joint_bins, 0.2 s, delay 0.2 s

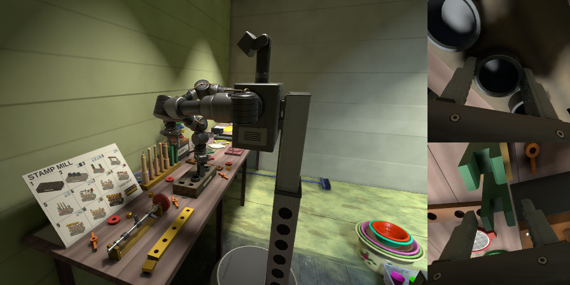R joints 99 0 -131 59 -69 21 59, 635 -169 159, 1 -21 -98, 100 2 0, 54. L joints 88 -6 -118 108 -64 -10 -117, 364 0 74, 0 0 -100, 65 -76 0, 53. Torso joints 806. Base. Camera -98 996 591, 34 -89 -29, -93 -36 1

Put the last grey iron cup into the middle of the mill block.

128 128 128 128 128 128 128 50 128 128 128 128 128 128 128 146 128 128 128 128
